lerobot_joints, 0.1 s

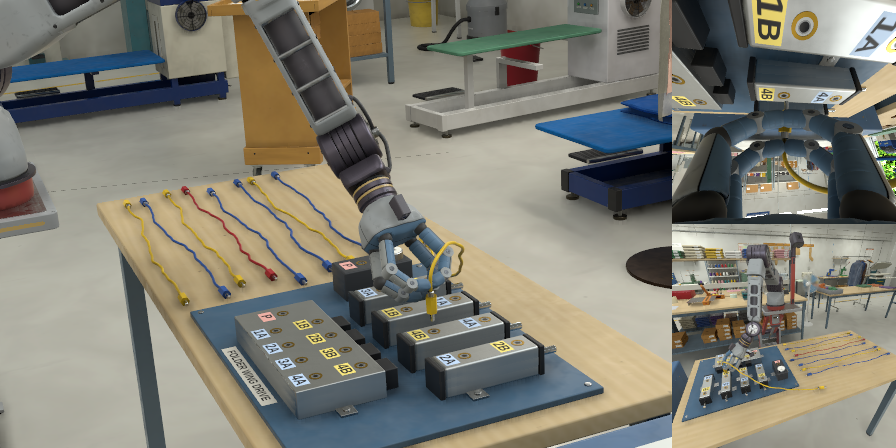R joints 27 59 97 -99 34 55, 724 -432 96, 13 -68 -72, 98 18 1, 0, tips 18 -4 131, 18 4 131, -18 7 132, -18 -7 132. Torso joints 567. Base. Camera 151 -1682 661, 32 89 -31, 93 -36 -7
{"j1.pos": 27.0, "j2.pos": 58.9, "j3.pos": 96.6, "j4.pos": -99.3, "j5.pos": 33.6, "j6.pos": 54.8, "grip.pos": 0, "thumb_x.pos": 18.4, "thumb_y.pos": -4.3, "thumb_z.pos": 131.0, "index_x.pos": 18.4, "index_y.pos": 4.4, "index_z.pos": 131.2, "middle_x.pos": -18.4, "middle_y.pos": 7.4, "middle_z.pos": 131.6, "ring_x.pos": -18.4, "ring_y.pos": -7.2, "ring_z.pos": 131.5, "t1.pos": 567.0, "forward.pos": 0.0, "left.pos": 0.0, "turn_left.pos": 0.0}

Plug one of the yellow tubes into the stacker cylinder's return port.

{"j1.pos": 27.7, "j2.pos": 60.1, "j3.pos": 95.9, "j4.pos": -100.9, "j5.pos": 33.4, "j6.pos": 56.0, "grip.pos": 0, "thumb_x.pos": 18.4, "thumb_y.pos": 19.6, "thumb_z.pos": 108.0, "index_x.pos": 18.4, "index_y.pos": -30.5, "index_z.pos": 94.3, "middle_x.pos": -18.4, "middle_y.pos": -28.8, "middle_z.pos": 94.6, "ring_x.pos": -18.4, "ring_y.pos": 28.6, "ring_z.pos": 94.2, "t1.pos": 567.0, "forward.pos": 0.0, "left.pos": -0.2, "turn_left.pos": 0.0}
